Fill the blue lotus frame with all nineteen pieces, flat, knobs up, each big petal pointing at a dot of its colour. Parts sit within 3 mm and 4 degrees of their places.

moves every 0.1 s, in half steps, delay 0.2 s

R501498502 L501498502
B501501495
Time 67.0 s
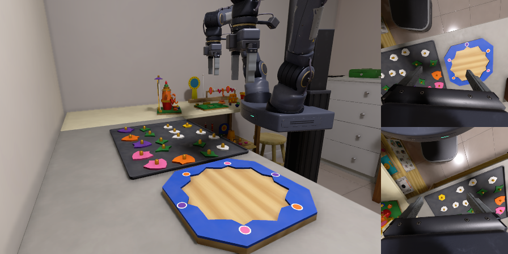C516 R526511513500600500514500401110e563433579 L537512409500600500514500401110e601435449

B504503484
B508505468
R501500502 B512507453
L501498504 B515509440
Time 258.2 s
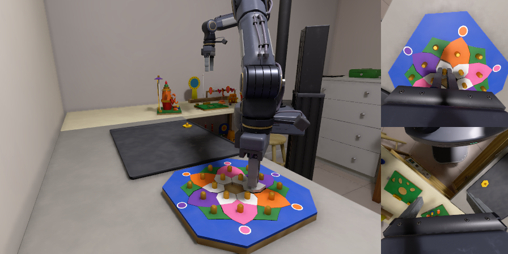C516 R527509574500600500470500404110e596430604 L536569363500600500456500410011e543460422

L503502503
hold
L504500501
hold
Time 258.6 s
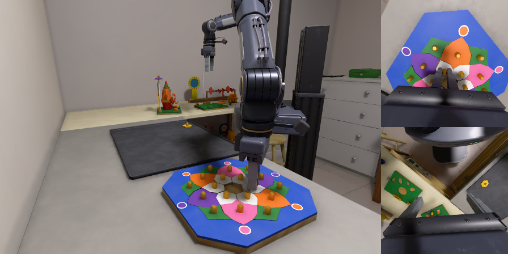C516 R527509574500600500470500404110e596430604 L536570363500600500456500410011e543460422

hold
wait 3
L501498504
hold
hold
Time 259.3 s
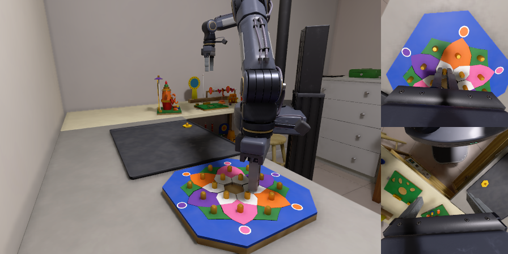C516 R527509574500600500470500404110e596430604 L537571363500600500456500410011e543460422

hold
L503498501500500500517
hold
hold
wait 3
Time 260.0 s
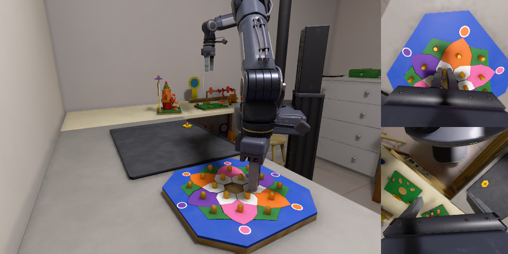C516 R527509574500600500470500404110e596430604 L537571364500600500456500410027e543460422

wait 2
L501486502
L501474504
L498468513498496501500
L493470530498492501500
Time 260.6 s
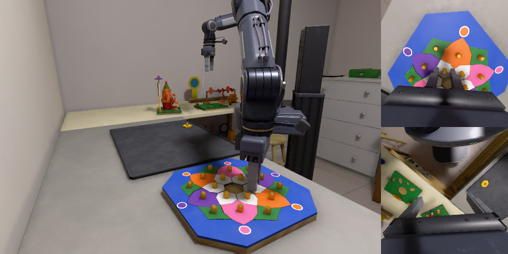C516 R527509574500600500470500404110e596430604 L537568364500600500456500410028e544459423

L487476551500488500500
L481484570500488500500
L476492590500488500500
L474494604500488500500
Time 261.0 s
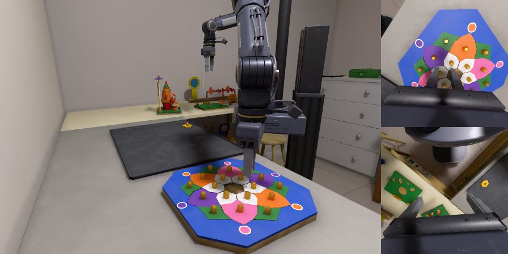C516 R527509574500600500470500404110e596430604 L534564371500600500462500408028e544454428

L473496608502488499500
L471498609502488499500
L469500609500486500500
L469498609500486500500
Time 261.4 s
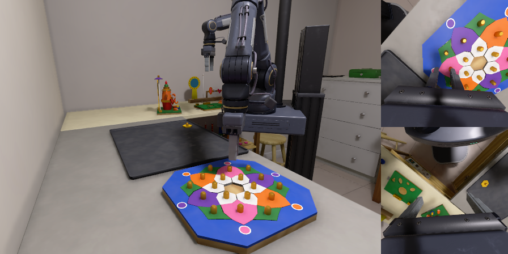C516 R527509574500600500470500404110e596430604 L528563396500600500471500404028e545443441

L471498609500488500500
L473498608502488499500
L472498611503488501500
L471498609501486502500
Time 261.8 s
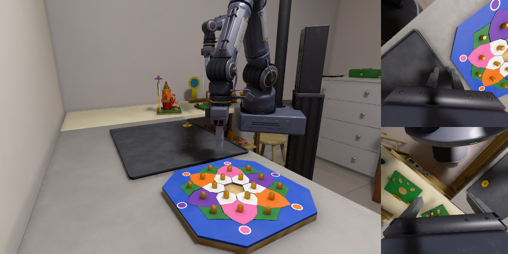C516 R527509574500600500470500404110e596430604 L521563419500600499480500402028e548437450

L472498606500486500500
L472498606500486500500
L471498609502488499500
L470498611502486499500
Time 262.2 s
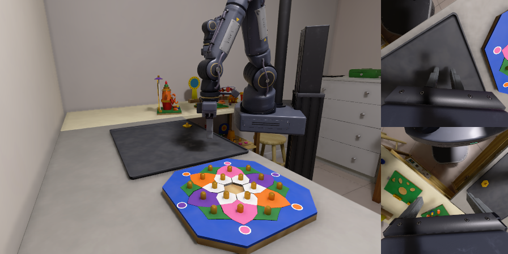C516 R527509574500600500470500404110e596430604 L515563442500600499490499401028e549435455

L471498609501486502500
L472500611501486502500
L471500609502486499500
L470498607502486499500e462502557
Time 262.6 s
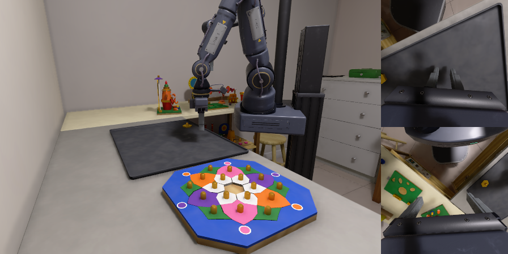C516 R527509574500600500470500404110e596430604 L509563462500600499498499400028e545434460

L469498609501488502500
L470498611501488502500
L472498611502486499500
L472498604502486499500
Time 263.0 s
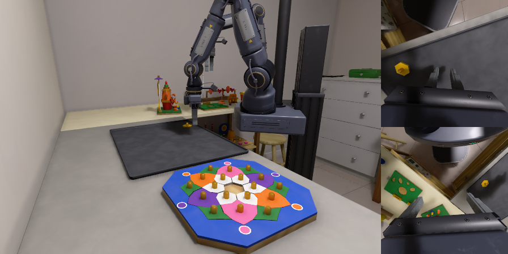C516 R527509574500600500470500404110e596430604 L502563488500600499508499400028e536435476

L475502595503488501500
L479504581501488502500
L485510562500488500500
L489516544502490499500
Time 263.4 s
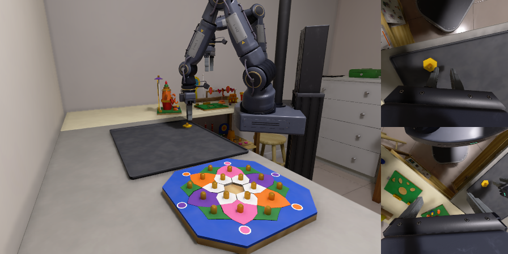C516 R527509574500600500470500404110e596430604 L497563507500600500517500401028e532437486

L494520525503494501500
L496518514501496502500
L500510506
hold
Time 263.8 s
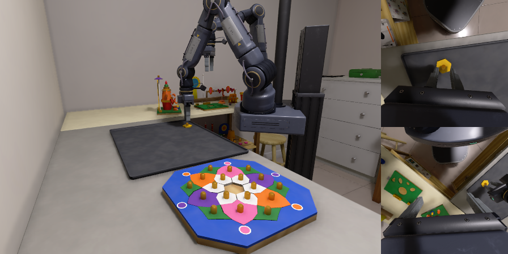C516 R527509574500600500470500404110e596430604 L494567516500600500523500403028e527440496

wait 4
L501500497
hold
L503498497
hold
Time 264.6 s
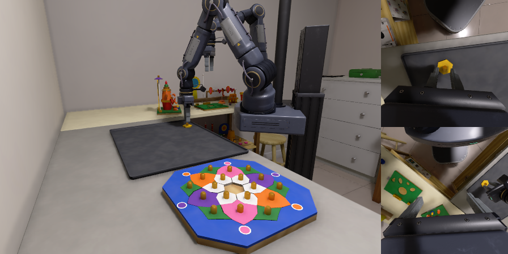C516 R527509574500600500470500404110e596430604 L494568516500600500524500403028e527441496

hold
L502512499
L502524499
L502526499
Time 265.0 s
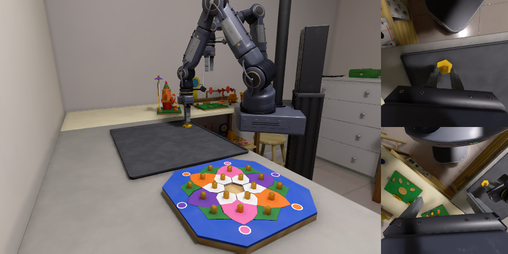C516 R527509574500600500470500404110e596430604 L494568515500600500523500403028e527441496

L502518499
hold
hold
hold
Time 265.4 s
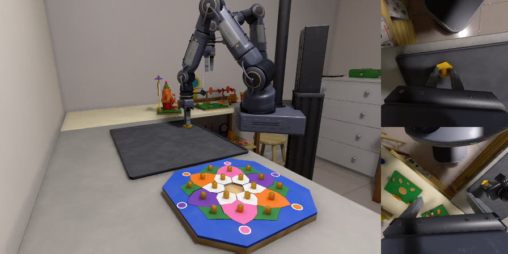C516 R527509574500600500470500404110e596430604 L494573515500600500524500403028e524444498

L500498500500500500472
hold
L502500499
hold
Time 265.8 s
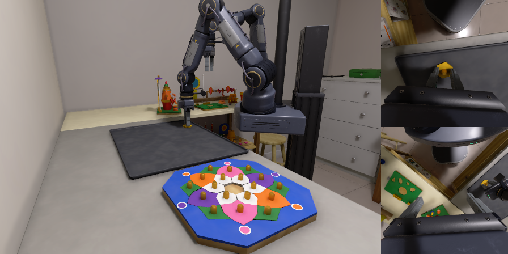C516 R527509574500600500470500404110e596430604 L494573515500600500524500403028e524444498

hold
hold
hold
hold
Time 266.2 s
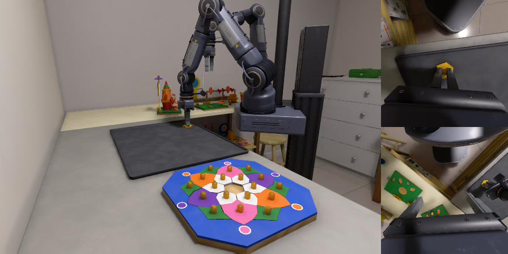C516 R527509574500600500470500404110e596430604 L494573515500600500524500403011e524444498

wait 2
L502480499
L501462497
L504456488500498500500
L507458470500496500500
L513468449500496500500
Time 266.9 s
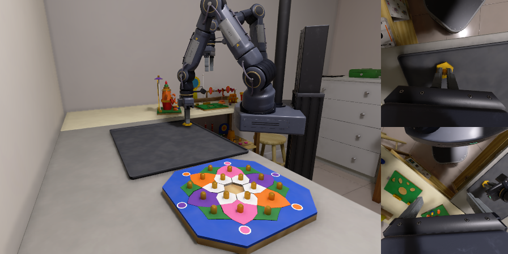C516 R527509574500600500470500404110e596430604 L495568515500600500524500403011e528440495

L517478431500494500500
L520488409500494500500
L523494397500494500500
L524498391500494500500
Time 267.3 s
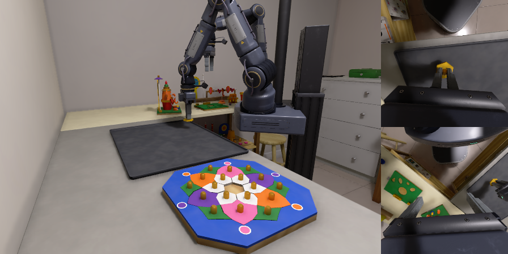C516 R527509574500600500470500404110e596430604 L497562503500600500527500404011e534436484

L523498393498494501500
L525500392497494499500
L523500393497496499500
L524500391500494500500
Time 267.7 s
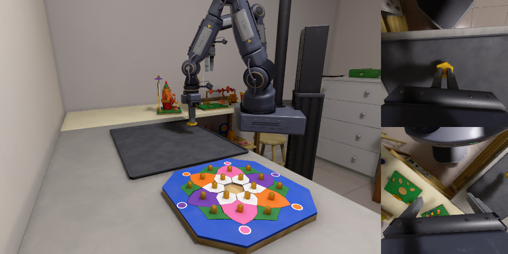C516 R527509574500600500470500404110e596430604 L501562481500600500531500405011e539434471

L524498391500494500500
L524498391498494501500
L523498393498494501500
L525498392500494500500
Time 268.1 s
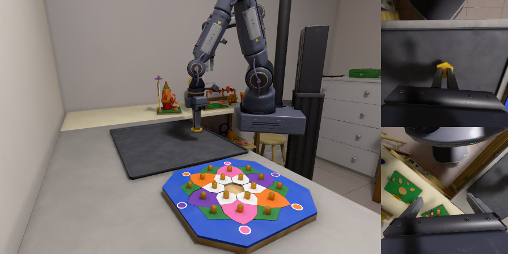C516 R527509574500600500470500404110e596430604 L506562457500600500535500406011e544435461

L524498391500494500500
L523500393498496501500
L523500393497496499500
L524498391497494499500
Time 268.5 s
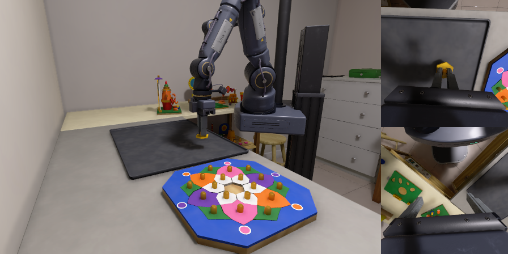C516 R527509574500600500470500404110e596430604 L511562435500600501539501408011e545436455

L526498394500494500500
L526498394500494500500
L523500393498496501500
L523498393498494501500
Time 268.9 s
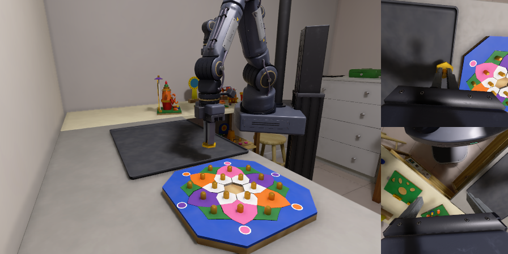C516 R527509574500600500470500404110e596430604 L516562412500600500543500410011e542441448

L525498392498494501500
L525498392498494501500
L523500397500494500500
L521500406500494500500
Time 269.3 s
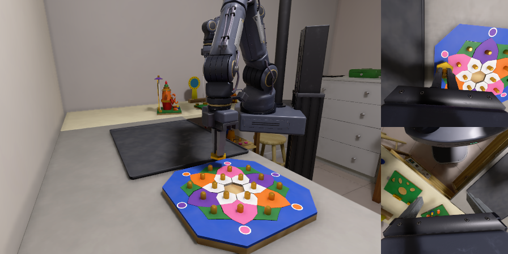C516 R527509574500600500470500404110e596430604 L520562388500600500547500412011e538448438

L520504422498496501500
L516510440498496501500
L511516458498496501500
L508520472498496501500
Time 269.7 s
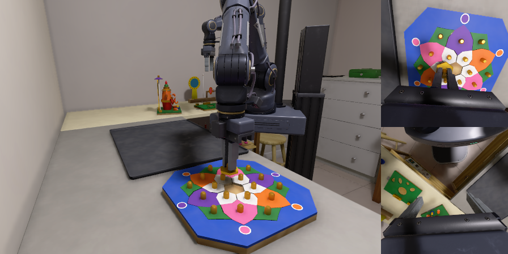C516 R527509574500600500470500404110e596430604 L524563369500600500550500413011e536457429

L505520484
L503512495500498500500
hold
hold
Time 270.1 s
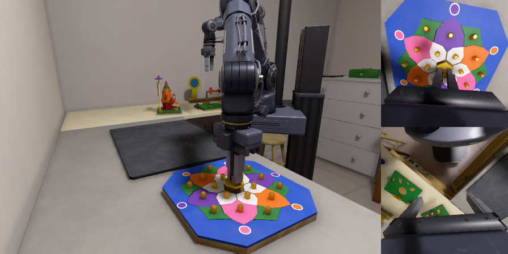C516 R527509574500600500470500404110e596430604 L525567364500600500552500414011e536461426

hold
hold
hold
L501496504
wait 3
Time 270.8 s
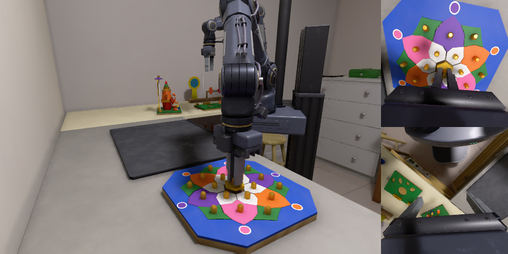C516 R527509574500600500470500404110e596430604 L525567364500600500552500415011e535461426

L503500501
L501504502
L501508504
L501510504
L501510502
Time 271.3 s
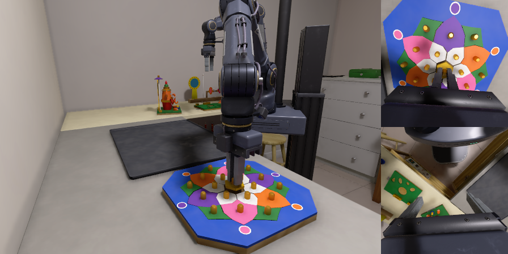C516 R527509574500600500470500404110e596430604 L525568364500600500552500415011e535461426

L500508500
L502506499
hold
L503498501
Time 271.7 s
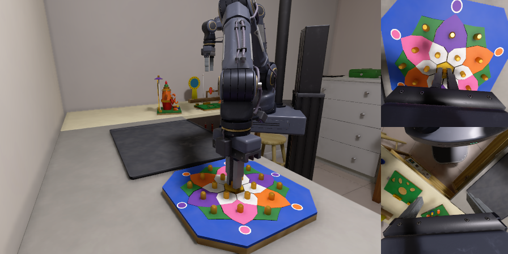C516 R527509574500600500470500404110e596430604 L525570365500600500552500415011e535463425

hold
hold
L503498501500500500517
hold
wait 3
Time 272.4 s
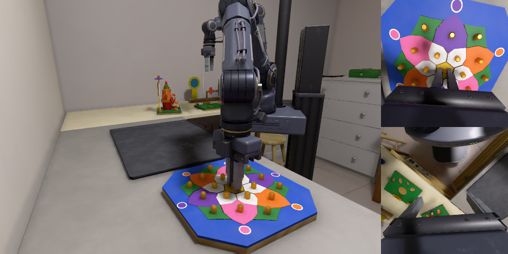C516 R527509574500600500470500404110e596430604 L525571365500600500552500415015e535463425

hold
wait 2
L501482504
L501462504
L504438505
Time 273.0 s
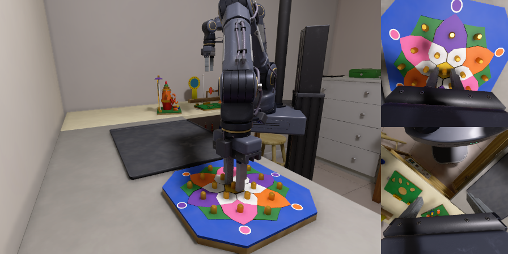C516 R527509574500600500470500404110e596430604 L525571365500600500552500415028e535463425

L505422509500500500540
L505412509500500500540
L505414509500500500540
L504426505500500500540
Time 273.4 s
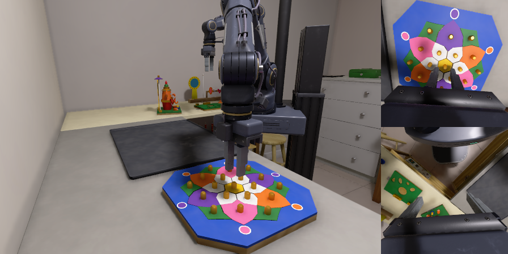C516 R527509574500600500470500404110e596430604 L525559365500600500552499415028e537456429

L504440505500500500540
L503462503500500500540
L503476503500500500540
L503488503500500500540
